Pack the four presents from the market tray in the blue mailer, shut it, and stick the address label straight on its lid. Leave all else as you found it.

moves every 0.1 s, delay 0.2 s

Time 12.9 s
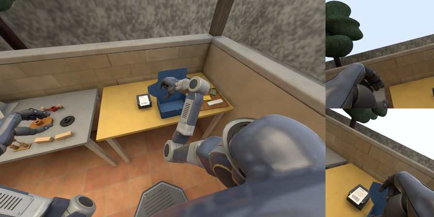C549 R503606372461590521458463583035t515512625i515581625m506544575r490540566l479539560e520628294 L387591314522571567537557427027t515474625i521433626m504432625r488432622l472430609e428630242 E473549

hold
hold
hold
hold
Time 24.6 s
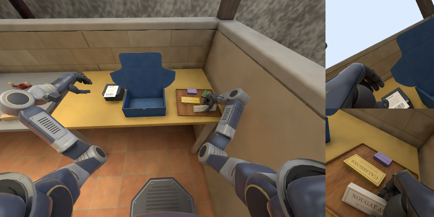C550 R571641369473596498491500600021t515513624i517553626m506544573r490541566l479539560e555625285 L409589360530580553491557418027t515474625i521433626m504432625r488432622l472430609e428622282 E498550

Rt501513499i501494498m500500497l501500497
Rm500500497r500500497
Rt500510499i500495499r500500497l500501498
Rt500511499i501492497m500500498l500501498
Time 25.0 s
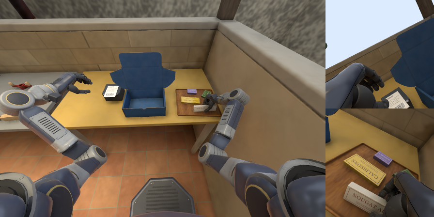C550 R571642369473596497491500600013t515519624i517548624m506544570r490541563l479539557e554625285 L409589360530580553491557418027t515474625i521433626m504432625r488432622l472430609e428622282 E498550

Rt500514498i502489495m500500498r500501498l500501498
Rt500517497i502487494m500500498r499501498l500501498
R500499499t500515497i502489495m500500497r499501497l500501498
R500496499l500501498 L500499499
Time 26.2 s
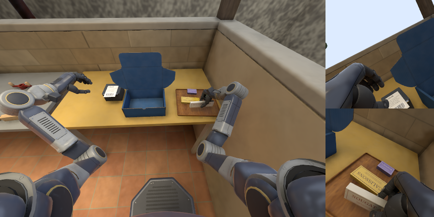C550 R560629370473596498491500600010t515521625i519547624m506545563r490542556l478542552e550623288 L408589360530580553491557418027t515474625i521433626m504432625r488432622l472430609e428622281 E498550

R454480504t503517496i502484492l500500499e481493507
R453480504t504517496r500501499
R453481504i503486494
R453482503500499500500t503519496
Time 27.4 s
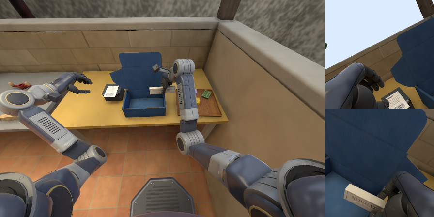C550 R496608376473596497489500599010t515521625i517546624m506545563r490543556l478542551e527610296 L409589359530580553492557418027t515474625i521433626m504432625r488432622l472430609e428622281 E498550

R467528493501500500500
R468534491501499500500
R470536491
R475537492
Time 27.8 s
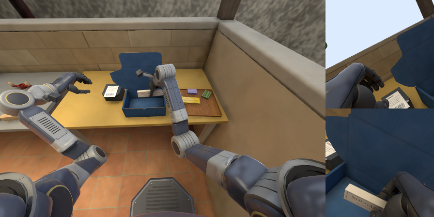C550 R480617375473596496488500599010t515521625i517546624m506545563r490543556l478542551e524613291 L409589359530580553491557418027t515474625i521433626m504432625r488432622l472430609e428622281 E498550

R480535493
R487532495
R494526497
R498519498
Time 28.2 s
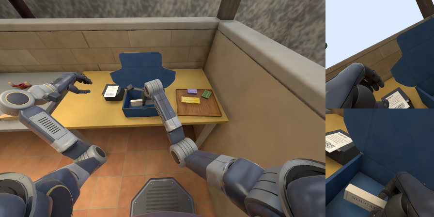C550 R469634372473596496487500599010t515521625i517546624m506545563r490543556l478542551e524617286 L409589359530580553491557418027t515474625i521433626m504432625r488432622l472430609e428622281 E498550

R500512498
R501506499
R501502499
hold
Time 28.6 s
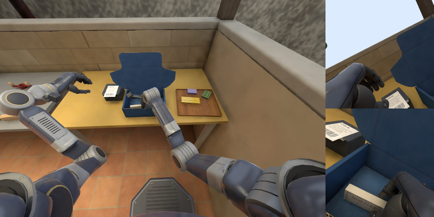C550 R467642371473596497487500599010t515521625i517546624m506545563r490543556l478542551e524619284 L409589359530580553491557418027t515474625i521433626m504432625r488432622l472430609e428622281 E498550

Rt505518496
hold
hold
hold
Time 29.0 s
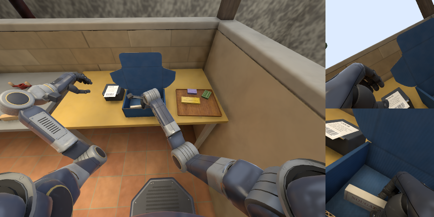C550 R467642371473596497487500599010t515521625i517546624m506545563r490543556l478542551e525619284 L409589359530580553491557418027t515474625i521433626m504432625r488432622l472430609e428622281 E498550

hold
R502498500
hold
hold
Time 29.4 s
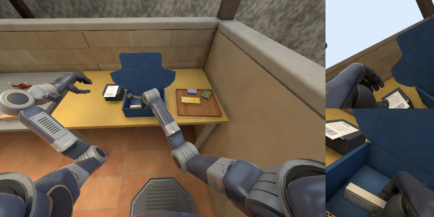C550 R467642371473596497487500599010t516521625i517546624m506545563r490543556l478542551e525619284 L409589359530580553491557418027t515474625i521433626m504432625r488432622l472430609e428622281 E498550

hold
Rt501511498i501492496
Rt500502500i500499500
Rt500499500i500501500
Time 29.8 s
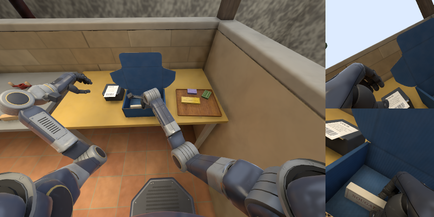C550 R468642372473596497487500599010t516521625i517547624m506545563r490543556l478542551e525619284 L409589359530580553491557418027t515474625i521433626m504432625r488432622l472430609e428622281 E498550

Rt501497500i500501501
Rt500496500i499503501
Rt500496499i498509501m500500502r500499501l500499501
Rt500491499i498524500m500499506r500499502l501497503
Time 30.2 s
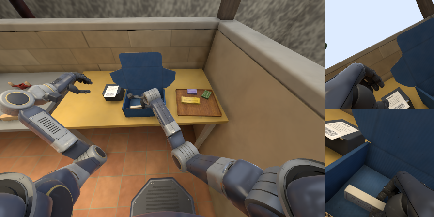C550 R468642372473596497487500599014t516517625i517549625m506545563r490543556l478542551e525619284 L409589359530580553491557418027t515474625i521433626m504432625r488432622l472430609e428622281 E498550

Rt500487499i499528500r500498506l501498505
Rt499492500i499522499m500501505r500499504l501499503
Rt499499500m500501504r500499507l500501504
Rt500505500m500500505r500499505l500500503
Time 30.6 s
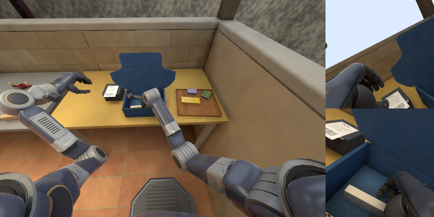C550 R468642372473596497487500599040t516506624i515576626m506544569r490541561l478540555e525619284 L409589360530580553491557418027t515474625i521433626m504432625r488432622l472430609e428622281 E498550

Rt500507500m500499504r500499503l500500503
Rt500506500r500500502
Rt500504500r500500501l501500501
hold
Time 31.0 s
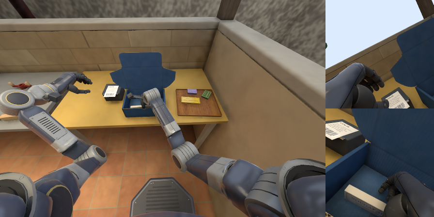C550 R468642372473596497487500599034t515512624i515579626m506544574r490540565l478540558e525619284 L409589360530580553491557418027t515474625i521433626m504432625r488432622l472430609e428622281 E498550

hold
Rl500499501
R501499499
R501496499
R501491499
R501488500
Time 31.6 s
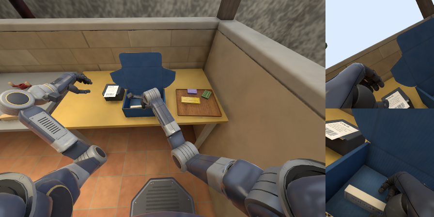C550 R468641372473596497487500599032t515514624i515579626m506544574r490540566l478539560e524619284 L409589360530580553491557418027t515474625i521433626m504432625r488432622l472430609e428622281 E498550

R500491503
R500495506
R501498507
R501499508
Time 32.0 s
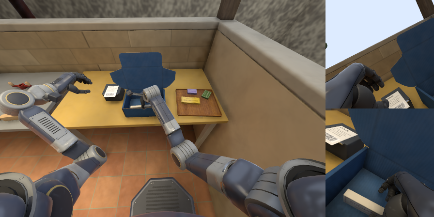C550 R467638373473596497487500599033t515514624i515579626m506544574r490540566l478539560e524617286 L409589360530580553491557418027t515474625i521433626m504432625r488432622l472430609e428622282 E498550

R501499508
R501497507
R500492505
R500487503
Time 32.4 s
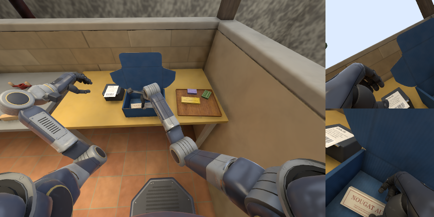C550 R467638377473596496487500599033t515514624i515579626m506544574r490540566l478539560e523615289 L409589359530580553491557418027t515474625i521433626m504432625r488432622l472430609e428622281 E498550

R501486501
R501488500
R501494499
hold
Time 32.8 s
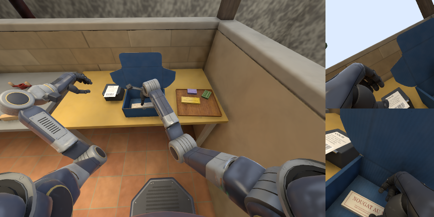C550 R467632378473596497487500599033t515514624i515579626m506544574r490540566l478539560e522613291 L409589359530580553491557418027t515474625i521433626m504432625r488432622l472430609e428622281 E498550

hold
R505497498t500494500i500507499
R511494498t500491500i500510499
R521490497500501501500i500508500
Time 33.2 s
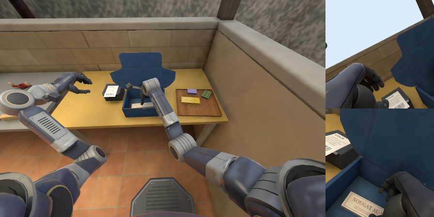C550 R468632378473596497487500599034t515513624i515581626m506544574r490540566l478539560e522613290 L409589359530580553491557418027t515474625i521433626m504432625r488432622l472430609e428622281 E498550

R529485495500501502500
R538481494500502502500
R543479494500502502500
R546480495499502504500e510505499
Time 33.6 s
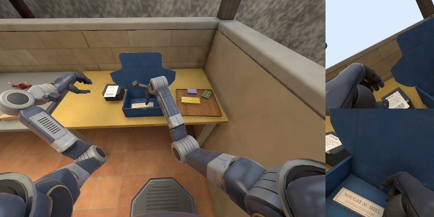C550 R480626376471596498489499599046t515505624i515589626m506544574r490540566l478539560e526616289 L409589359530580553491557418027t515474625i521433626m504432625r488432622l472430609e428622281 E498550

R547483496499504505500
R548488499499505506500
R549492503500506508500
R550498506500507509500
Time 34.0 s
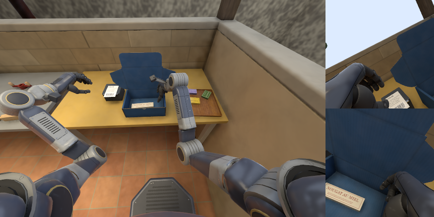C550 R500618375463593499495499600046t515505624i515589626m506544574r490540566l478539560e531619289 L409589360530580553491557419027t515474625i521433626m504432625r488432622l472430609e428622281 E498550

R550503507499507508500
R549507508499505506500
R548510510500503504500
R548511511500503503500
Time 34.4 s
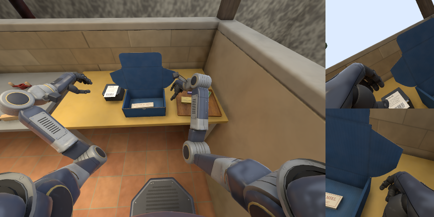C550 R522619378453588503505500600046t515505624i515589626m506544574r490540566l478539560e538621289 L408589360530580553491557418027t515474625i521433626m504432625r488432622l472430609e428622281 E498550

R547511510500502502500
R545512509500502502500
R543513509500502502500
R535513507501502502500
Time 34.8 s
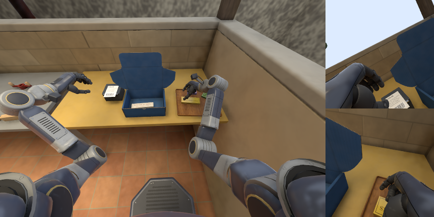C550 R542625383449586504508500600046t515505624i515589626m506544574r490540566l478539560e545620292 L408589359530580553491557418027t515474625i521433626m504432625r488432622l472430609e428622281 E498550

R526511505
R515509503
R506505501500501500500
R502502499
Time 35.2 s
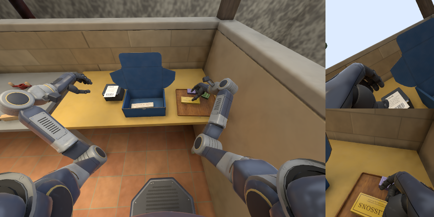C550 R554630386447585505510500600046t515505624i515589626m506544574r490540566l478539560e550619293 L408589359530580553491557418027t515474625i521433626m504432625r488432622l472430609e428622281 E498550

R501500499500500500500
hold
hold
R500500499
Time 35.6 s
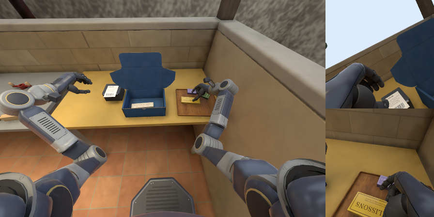C550 R555631386447585505510500599046t515505624i515589626m506544574r490540566l478539560e550619293 L408589359530580553491557418027t515474625i521433626m504432625r488432622l472430609e428622281 E498550

hold
hold
R499500499
hold
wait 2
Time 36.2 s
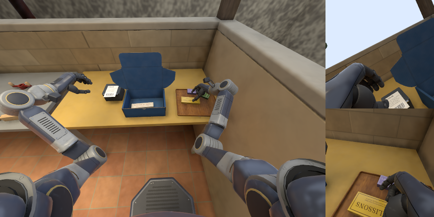C550 R554631386447585505510500599046t515505624i515589626m506544574r490540566l478539560e550619293 L408589359530580553491557418027t515474625i521433626m504432625r488432622l472430609e428622281 E498550

R496508500t500503500
R492517500t500507500i500495500m500500499r500500499l501501499
R494519500t500503500i500498500m500500501r499500500l501500500
R498516499t500504500i500498500m500500501r499500500
R500512499t500499500i500499500r500500501
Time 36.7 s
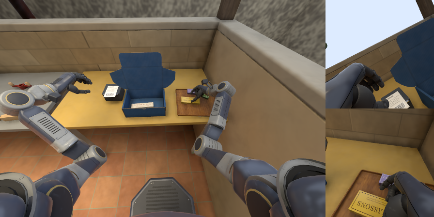C550 R552636386447585505510500599041t515509624i515586626m506544574r490540566l479539559e549621291 L408589359530580553491557418027t515474625i521433626m504432625r488432622l472430609e428622281 E498550

R500509499
R500506499
R501504499
hold
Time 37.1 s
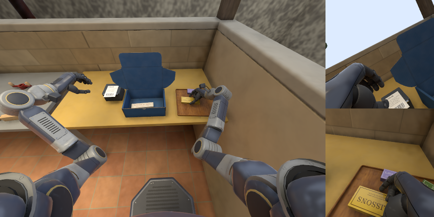C550 R552641386447585505510500599040t515509624i515585626m506544575r490540566l479539560e549622290 L408589359530580553491557418027t515474625i521433626m504432625r488432622l472430609e428622281 E498550

hold
R500499499
hold
Rt500504500i500497500
Rt500505500i500496500
Rt500505500i500496500
Rt500504500i500496500
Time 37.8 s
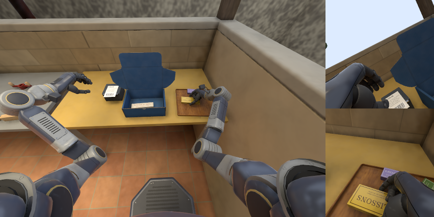C550 R552642386447585505510500599038t515510624i515583626m506544575r490540567l479539560e549622289 L408589359530580553491557418027t515474625i521433626m504432625r488432622l472430609e428622281 E498550

Rt500500501i500499500
Rt500505500i501494500m500500498r500500498l500501499
Rt500511499i501489499m500500497r500500497l500500497
Rt501515498i501486498m500500497r500500497
Rm500500497r500500497l501500497
Rt501516498i501484498m500500497r500500497
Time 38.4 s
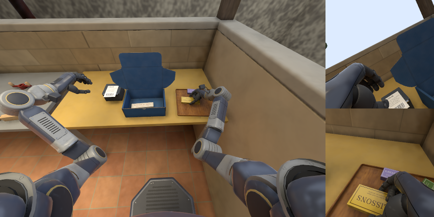C550 R552642386447585505510500599033t515514625i515580626m506544572r490540564l479539558e549622289 L408589359530580553491557418027t515474625i521433626m504432625r488432622l472430609e428622281 E498550

Rm500500497r500500497l501501498
Rm500500497r500500497l500500498
hold
Rm500500497r500501497l500500498
hold
Ri502485498m500500497r500501498l500501498
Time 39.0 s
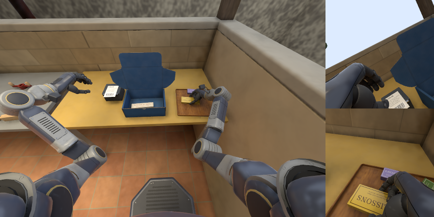C550 R552642386447585505510500599033t515514625i514580625m506544566r490540558l479539553e549622289 L408589359530580553491557418027t515474625i521433626m504432625r488432622l472430609e428622281 E498550

R501498499
Rm500501498r500501499l500501499
hold
hold
R500496499r499501499l500501499
